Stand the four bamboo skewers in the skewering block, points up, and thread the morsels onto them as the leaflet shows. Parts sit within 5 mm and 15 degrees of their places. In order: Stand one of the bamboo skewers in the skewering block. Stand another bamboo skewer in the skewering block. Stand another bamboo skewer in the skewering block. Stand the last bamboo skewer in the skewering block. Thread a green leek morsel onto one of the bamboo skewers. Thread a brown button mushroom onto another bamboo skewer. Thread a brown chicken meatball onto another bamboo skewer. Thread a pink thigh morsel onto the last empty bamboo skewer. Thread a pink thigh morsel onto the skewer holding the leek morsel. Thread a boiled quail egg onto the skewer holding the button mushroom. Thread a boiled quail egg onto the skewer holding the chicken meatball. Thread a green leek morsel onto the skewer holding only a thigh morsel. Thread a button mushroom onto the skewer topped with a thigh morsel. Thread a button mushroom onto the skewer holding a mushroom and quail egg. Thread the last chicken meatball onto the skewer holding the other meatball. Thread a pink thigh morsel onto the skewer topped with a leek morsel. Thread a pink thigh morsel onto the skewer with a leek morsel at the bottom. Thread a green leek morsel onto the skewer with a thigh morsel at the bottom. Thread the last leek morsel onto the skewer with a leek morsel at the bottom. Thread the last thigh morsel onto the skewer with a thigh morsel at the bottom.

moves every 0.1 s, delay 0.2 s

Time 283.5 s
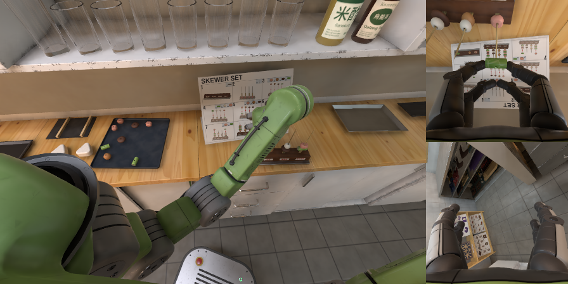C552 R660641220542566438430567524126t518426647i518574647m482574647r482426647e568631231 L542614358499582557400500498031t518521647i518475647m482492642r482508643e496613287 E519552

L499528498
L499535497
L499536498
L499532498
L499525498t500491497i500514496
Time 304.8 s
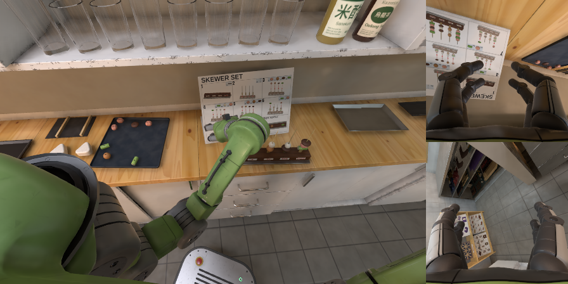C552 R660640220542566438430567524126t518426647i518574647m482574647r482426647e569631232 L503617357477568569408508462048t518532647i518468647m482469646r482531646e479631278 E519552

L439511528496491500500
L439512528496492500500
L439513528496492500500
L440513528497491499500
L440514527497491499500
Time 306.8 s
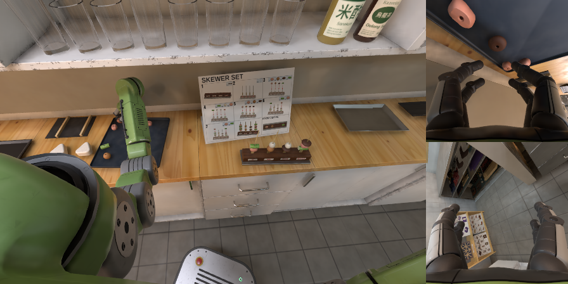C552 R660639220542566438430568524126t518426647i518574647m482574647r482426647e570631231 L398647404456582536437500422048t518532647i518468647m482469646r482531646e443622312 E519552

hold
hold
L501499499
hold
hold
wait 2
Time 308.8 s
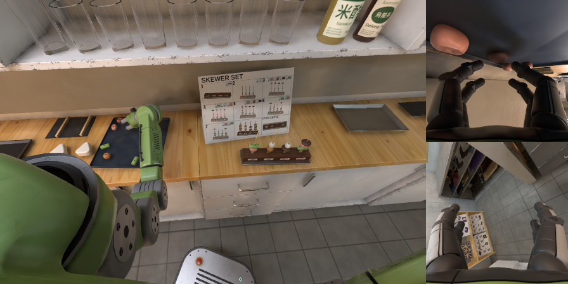C552 R660640220542566438430568524126t518426647i518574647m482574647r482426647e569631231 L399655404436558551437500422048t518532647i518468647m482469646r482531646e451635297 E519552

hold
hold
Lt500496499i500503500m500502500r500498500
L500501499t500491499i500508500m500508500r500492500
Lt500488500i500512500m500511500r500488500
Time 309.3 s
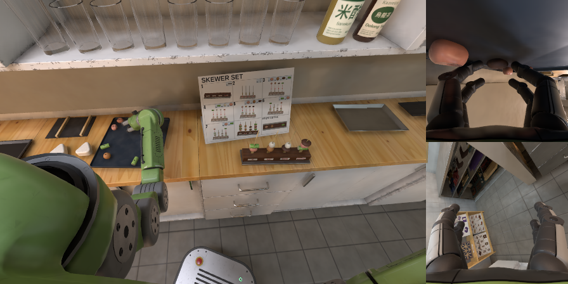C552 R660640220542566438430568524126t518426647i518574647m482574647r482426647e569631231 L399657404436557551437500422047t518532647i518468646m482469646r482531646e451635296 E519552

Lt500489500i500512500m500511500r500488500
Lt500499500i500503500m500502500r500498500
L498502499t500499498i500504498m500501499r500500499
Lm500499499
Lt500494499i500509498m500504499r500496499
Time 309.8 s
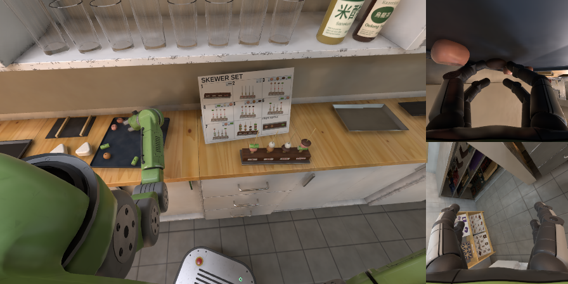C552 R660640220542566438430568524126t518426647i518574647m482574647r482426647e569631232 L399657404436557552437500422034t518523647i518473647m482479646r482520646e451635297 E519552

hold
hold
hold
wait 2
L499500499
L499498499
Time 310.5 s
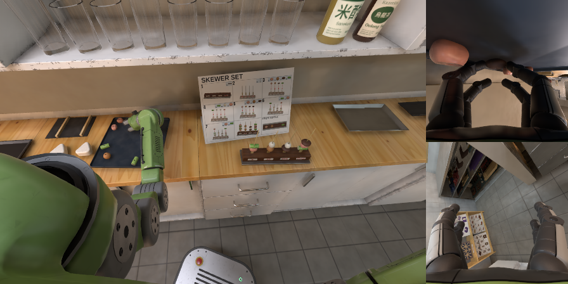C552 R660640220542566438430568524126t518426647i518574647m482574647r482426647e569631232 L399657404436557552437500422033t518523647i518474647m482482645r482517645e451635297 E519552

L499496499
L499493499
L500491499
L500490499
L500492500
L500494500
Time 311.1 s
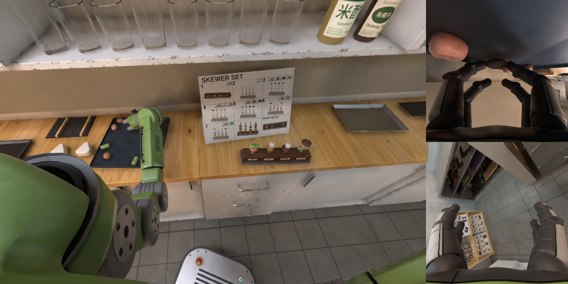C552 R660640220542566438430568524126t518426647i518574647m482574647r482426647e570631231 L399655403436557551437500422033t518523647i518474647m482482645r482517645e451635297 E519552

hold
L500498499
hold
hold
L505490498
L512482496499501499500
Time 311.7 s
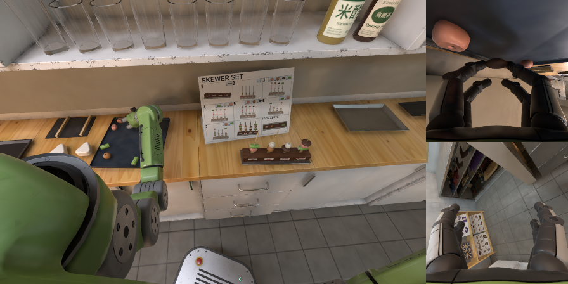C552 R660640220542566438430568524126t518426647i518574647m482574647r482426647e569631231 L399653404436557551437500422033t518523647i518474647m482482645r482517645e451634297 E519552

L526478493498503498500
L540481490498505498500
L552480486497506497500
L558479484496507497500
L561478483497508497500
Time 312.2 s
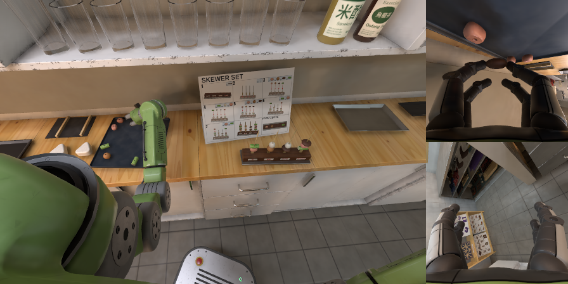C552 R660639220542566438430568524126t518426647i518574647m482574647r482426647e570631231 L410645401439559553434500425033t518523647i518474647m482482645r482517645e454635296 E519552

L561478483497508497500
L561477483497508497500
L562477484497508497500
L562478483497508497500
L562479483497508498500
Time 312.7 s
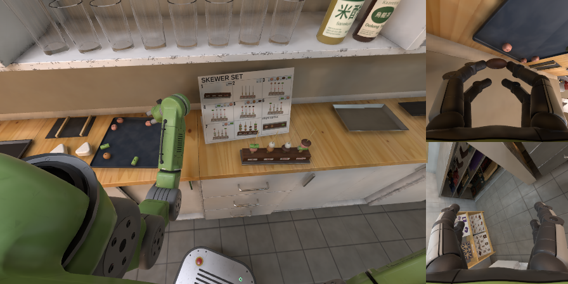C552 R660640220542566438430568524126t518426647i518574647m482574647r482426647e569631231 L441634393450565557424499435033t518523647i518474647m482482645r482517645e463634292 E519552

L562479483497509498500
L562480484497509498500
L563480484497509498500
L562481485497509498500
L563482486497510498500
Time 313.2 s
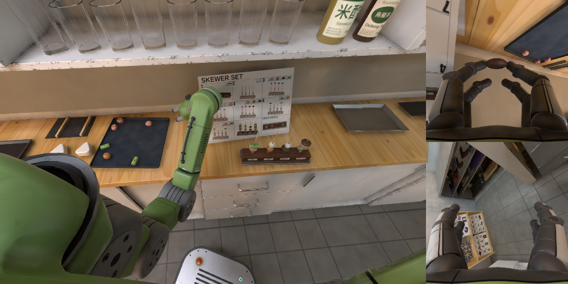C552 R660640220542566438430568524126t518426647i518574647m482574647r482426647e569631231 L474623384462569561415500447033t518523647i518474647m482482645r482517645e474630293 E519552

L564483486497510498500
L563483487497510498500
L563484487497510499500
L563486486497510499500
L564487485498510498500
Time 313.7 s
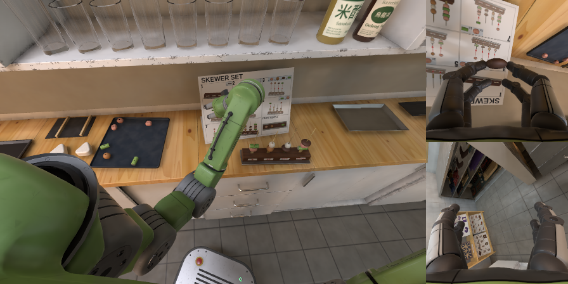C552 R660640220542566438430568524126t518426647i518574647m482574647r482426647e569631231 L508614377474573563407499462033t518523647i518474647m482482645r482517645e488621294 E519552

L563489484497510498500
L563491483497510498500
L562493481497510499500
L562494480496510499500
L557496481496510498500
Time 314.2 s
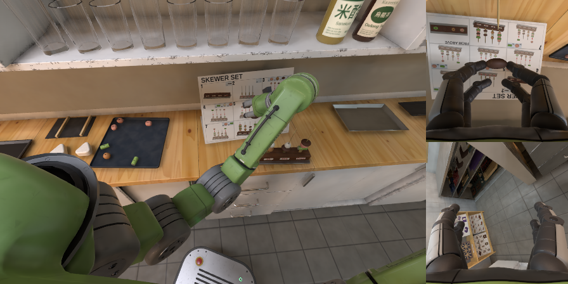C552 R660640220542566438430568524126t518426647i518574647m482574647r482426647e569631231 L542608369486577562402499479033t518523647i518474647m482482645r482517645e505610294 E519552

L551498482496509498500
L540499485497507499500
L530498488498506499500
L518499492499504498500
L510499495499503498500
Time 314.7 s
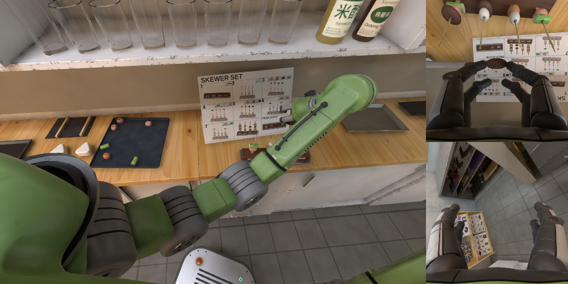C552 R660640220542566438430567524126t518426647i518574647m482574647r482426647e568631231 L571607360495581558400498494033t518523647i518474647m482482645r482517645e518600292 E519552

L504500498
hold
hold
hold
L498499499
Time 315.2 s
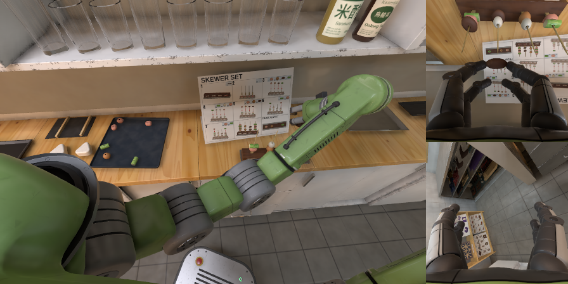C552 R660640220542566438430567524126t518426647i518574647m482574647r482426647e569631231 L577607358499582557400500498033t518523647i518474647m482482645r482517645e521598291 E519552

hold
L496499499
hold
hold
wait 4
L499500499507500501500
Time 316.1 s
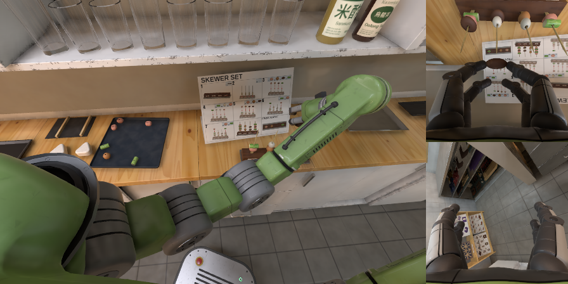C552 R660640220542566438430567524126t518426647i518574647m482574647r482426647e569631231 L576607358499582557400500498033t518523647i518474647m482482645r482517645e520598291 E519552

L499500498513500502500
L499501496516500502500
L499501496516500502500
L499503496516500502500
L499504497515500501500
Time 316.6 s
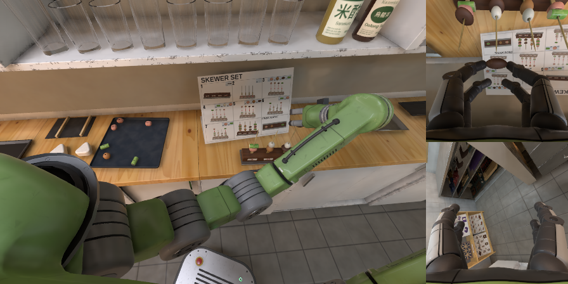C552 R660640220542566438430567524126t518426647i518574647m482574647r482426647e569631231 L577607357497571571400498498033t518523647i518474647m482482645r482517645e520604287 E519552

L499507498510500501500
L499508500
L499507500
L498506500
L498505499
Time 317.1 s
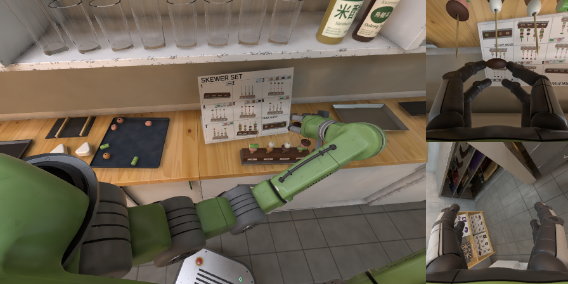C552 R660640220542566438430567524126t518426647i518574647m482574647r482426647e569631232 L577610357496557582400497497033t518523647i518474647m482482645r482517645e517612281 E519552

L498504499
hold
L499500499
hold
hold
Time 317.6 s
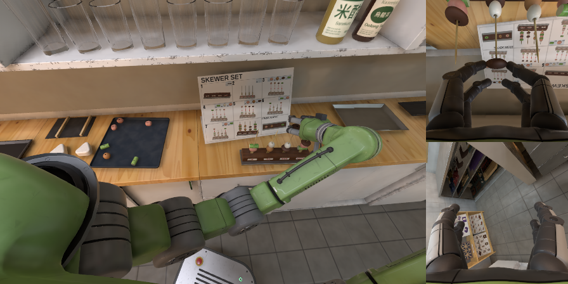C552 R660640220542566438430567524126t518426647i518574647m482574647r482426647e569631232 L577612357496557582400496497033t518523647i518474647m482482645r482517645e516613281 E519552

L499506499
L499515498
L498527498
L498534498
L499535498
L499531497t500496499i500505499
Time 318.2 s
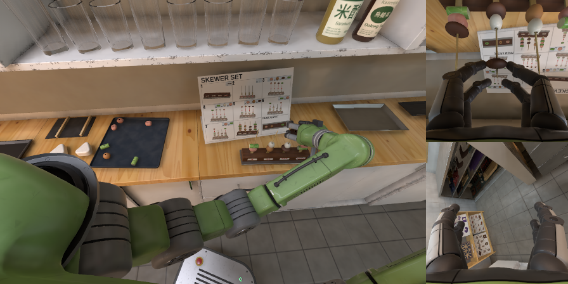C552 R660640220542566438430567524126t518426647i518574647m482574647r482426647e569631232 L577621357496558582400496497033t518523647i518474647m482482645r482517645e515616280 E519552

L499521498t500499500i500502500
L499513499t500501500i500499500m500499500r500501500
L498505499t500501500i500499500m500498500r500502500
L498501499t500502500i500498500m500497500r500503500
Lt500502500i500498500m500497500r500503500
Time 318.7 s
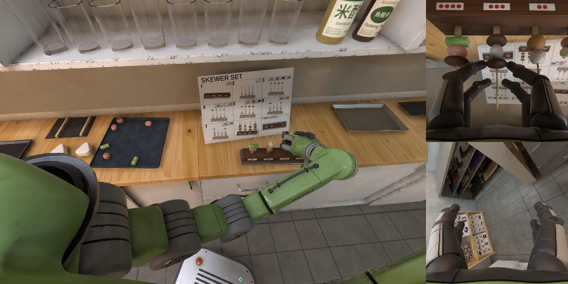C552 R660640220542566438430567524126t518426647i518574647m482574647r482426647e569631232 L577633356496558582400496497035t518524647i518473647m482482645r482517645e511621278 E519552

Lt500505500i500495500m500493501r500508501
Lt500507499i500494499m500490501r500511501
Lt500505499i500497499m500491501
Lm500494501r500506501
L499499498i500501500r500503500
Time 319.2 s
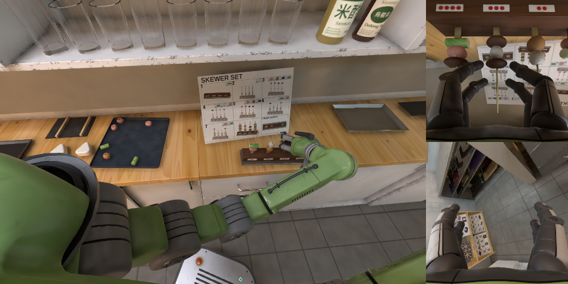C552 R660640220542566438430567524126t518426647i518574647m482574647r482426647e569631232 L577633356496558582400496497047t518530647i518468647m482474646r482527646e511621278 E519552

L500495488m500498500r500502500
L500491477t500497500i500502500m500501500r500499500
L494489468500499500500t500498500i500503500m500504500r500496500
L485489466499497500500t500497499i500504499m500506499r500494499
L470493474497496500500t500499500i500501500m500501500r500499500
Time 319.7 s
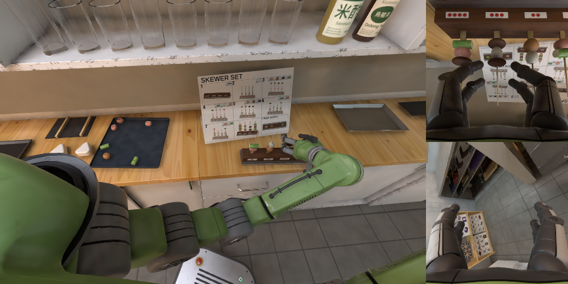C552 R660640220542566438430567524126t518426647i518574647m482574647r482426647e569631231 L577631350496558582400497498046t518530646i518469646m482470647r482530646e511622276 E519552

L455498485496494499500i500501500
L442502495496493499500
L435503499495492499500m500498500
L433504501495492498500m500499500
L433505502496491498500r500501500
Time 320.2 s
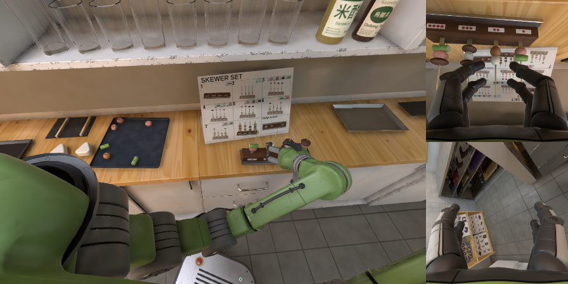C552 R660640220542566438430567524126t518426647i518574647m482574647r482426647e569631232 L556629341491562578401498490042t518529646i518471646m482472647r482528646e501629271 E519552

L432505504496491499500
L432504506496491499500
L433505508496491499500
L432505509496491500500
L432504509496491500500
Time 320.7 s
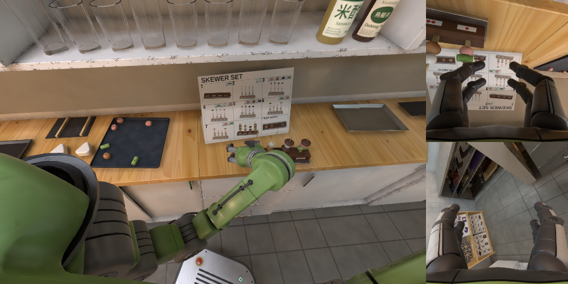C552 R660640220542566438430567524126t518426647i518574647m482574647r482426647e569631232 L522632342484568571403501477042t518529646i518471646m482471647r482529646e481636269 E519552

L432504509496491499500
L433504509497491499500
L432504509497491500500
L432504508496491500500
L432504508496490500500
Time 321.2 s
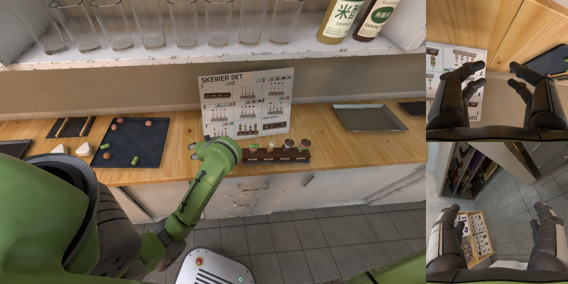C552 R660640220542566438430567524126t518426647i518574647m482574647r482426647e569631232 L488634347476573564407501463042t518529646i518471646m482471647r482529646e466639265 E519552

L432504508497490500500
L432504508497491500500
L432504507498491500500
L432504506498491500500
L431505505498492500500
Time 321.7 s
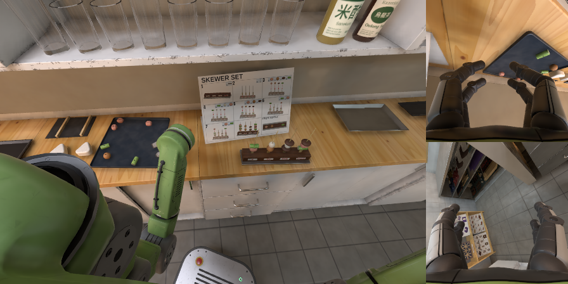C552 R660640220542566438430567524126t518426647i518574647m482574647r482426647e569631232 L453637352468578554414499449042t518529646i518471646m482471647r482529646e459641263 E519552

L432505505498492499500
L432505504499492499500
L432505504499492500500
L432506504499492500500
L433506504499492499500
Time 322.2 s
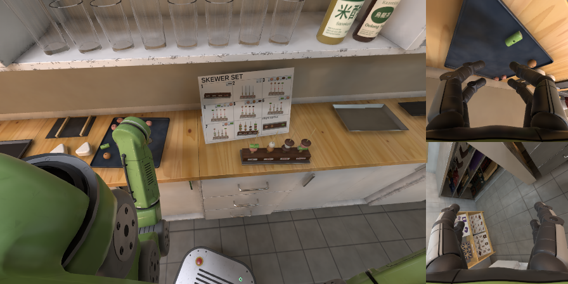C552 R660640220542566438430567524126t518426647i518574647m482574647r482426647e569631232 L419640354463580547422499438042t518529646i518471646m482471647r482529646e455641269 E519552

L437506503499493499500
L444506502500495499500
L455506501500496500500
L467507499500496500500
L481508498
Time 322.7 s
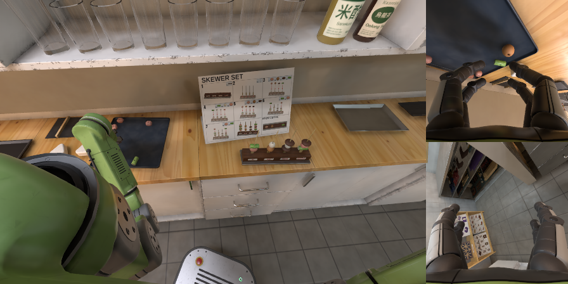C552 R660640220542566438430568524126t518426647i518574647m482574647r482426647e570631232 L387643357460582541429500430042t518529646i518471646m482471647r482529646e445639278 E519552

L492508499
L498505499
hold
hold
hold
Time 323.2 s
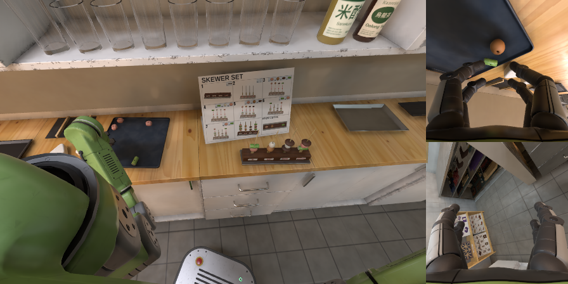C552 R660640220542566438430568524126t518426647i518574647m482574647r482426647e570631232 L381647357459582540431500428042t518529646i518471646m482471647r482529646e442639279 E519552

hold
hold
L501500499
hold
hold
L500499499
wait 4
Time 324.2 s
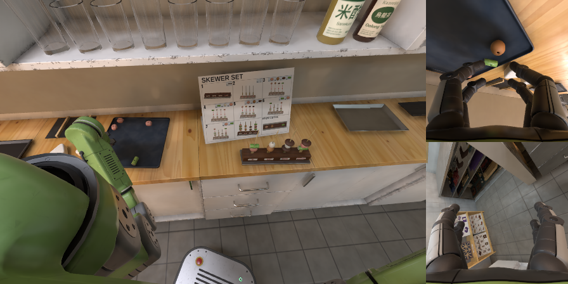C552 R660640220542566438430568524126t518426647i518574647m482574647r482426647e570631232 L381647357459582540431500428042t518529646i518471646m482471647r482529646e443639279 E519552

hold
L500508499
L500517498
L500521498
L500518499501500500500t500498500i500502500m500503500r500498500
L500514499t500492500i500508500m500508500r500492500
L500509499t500488500i500511500m500512500r500488500
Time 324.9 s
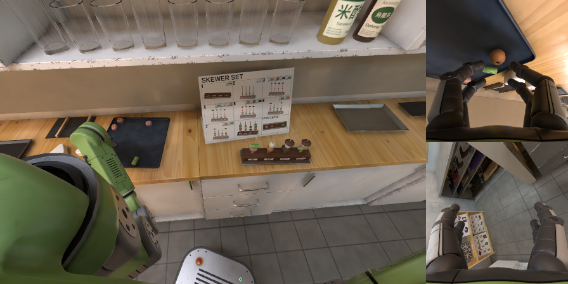C552 R660640220542566438430568524126t518426647i518574647m482574647r482426647e570631232 L381654356459582540431500428041t518529646i518471646m482471647r482529646e444640277 E519552

Lt500488500i500511500m500512500r500488500
Lt501498499i500503499m500503499r500497499
Lt501496498i500507498m500505498r500495498
Lt500493496i500513495m500508496r500492496
Lt500492497m500509497r500491497
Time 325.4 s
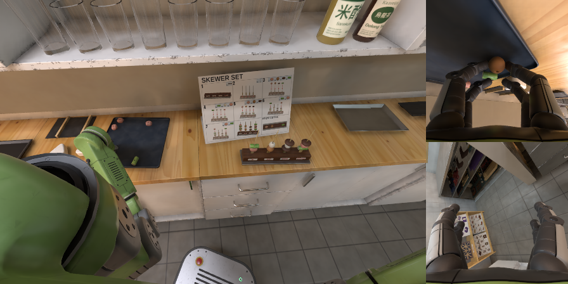C552 R660640220542566438430568524126t518426647i518574647m482574647r482426647e570631232 L381657356459582540431500428026t518520647i518478647m482483646r482518646e445641275 E519552

Lt500490497i500514495m500508497r500492497
Li500513496r500496499
hold
L500497499m500501500
L500487499
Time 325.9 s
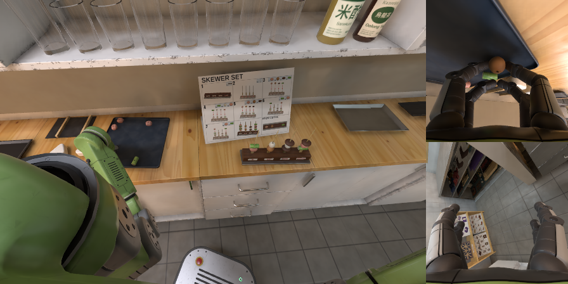C552 R660640220542566438430568524126t518426647i518574647m482574647r482426647e570631232 L381657356459582540431500428023t519519646i518480646m482493642r482508642e445641275 E519552

L504476500500501500500
L518472502500503500500
L533475504500504500500
L549478505500506500500
L559481506500508500500
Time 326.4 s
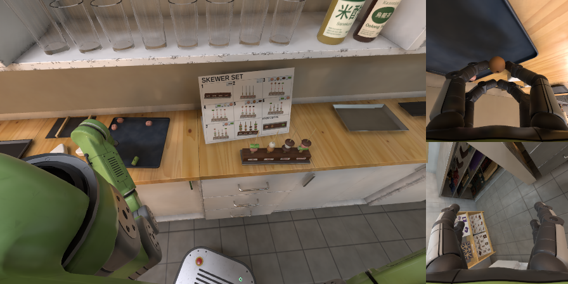C552 R660639220542566438430568524126t518426647i518574647m482574647r482426647e570631232 L386648357460582541429500430023t519519646i518480646m482493642r482508642e445640277 E519552

L564482506500509500500
L565482506500509499500
L565482507499510499500
L564483507499510499500
L565483506500510499500
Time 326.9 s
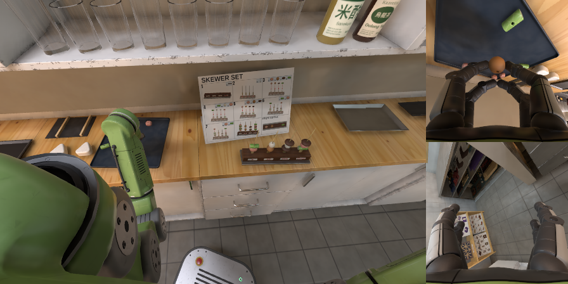C552 R660640220542566438430568524126t518426647i518574647m482574647r482426647e569631232 L417638361465581547420500440023t519519646i518480646m482493642r482508642e452639276 E519552

L565483505500510499500i501514496
L566482505500510499500
L565482504500509499500i501514496
L565482503500509499500i501514495
L565482503500510499500i501514495
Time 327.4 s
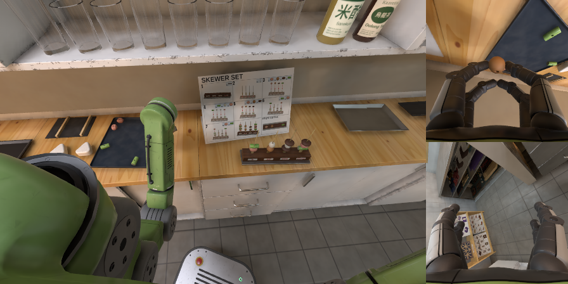C552 R660640220542566438430568524126t518426647i518574647m482574647r482426647e569631232 L451629364474582552411500455023t519519646i518480646m482493642r482508642e460635279 E519552

L565482502501510499500i502514495
L564481501501509499500i502514496
L565481499500509499500i502513496
L564480499500509500500i502514496
L564480498501509500500i502514495
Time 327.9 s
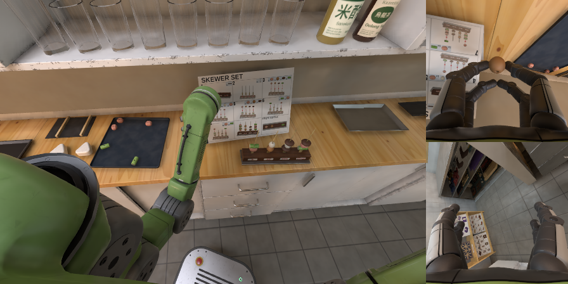C552 R660640220542566438430568524126t518426647i518574647m482574647r482426647e569631232 L486620365483581556405501469023t519519646i518480646m482493642r482508642e471628285 E519552

L564480497501509499500i502514495
L564482495500508499500i502514495
L564483493500508499500i502514495
L564486491500508499500i502514495
L564489490500508499500i502514495
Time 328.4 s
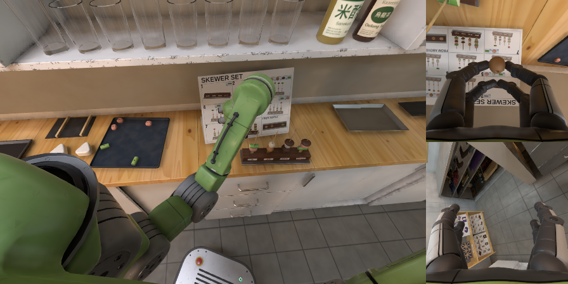C552 R660640220542566438430568524126t518426647i518574647m482574647r482426647e569631232 L520610364490581557401500483023t519519646i518480646m482493642r482508642e488617290 E519552

L560494490500507499500i502513495
L553498490500506499500i502513495
L542501491500505499500i502513496
L531501492i502513496
L519501495500502499500i503513496
